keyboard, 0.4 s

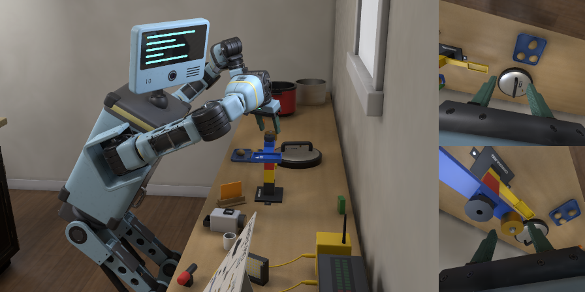R 169 551 1742, 23 93 28, -77 0 64, 59. L 83 492 2020, 21 98 -4, 16 1 99, 58. Base. Camera 792, -1 33 94, 100 3 0

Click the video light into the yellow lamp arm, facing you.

R> a19 r25 s71 x17
